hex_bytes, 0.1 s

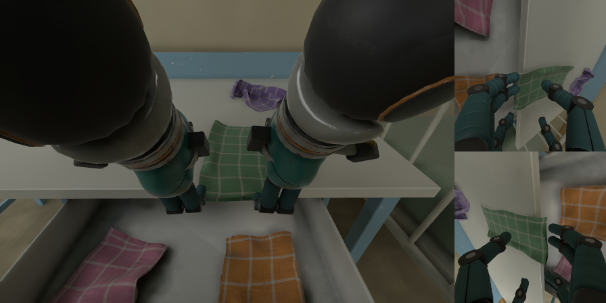R 60 206 244, -6 82 57, -5 56 -82, 61, tips 0 -40 146, 12 37 146, -12 38 146. L -52 199 235, 7 78 62, -6 -61 79, 35, tips 0 27 146, 12 -25 146, -12 -25 147. Base. Head 0 34. Camera 1058, 0 56 83, 100 0 0

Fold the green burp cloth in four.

8058398188648018089758008148008007ED8008007F18007D07D98277DF7F37F9B94800800800800800800800800800800800800800800
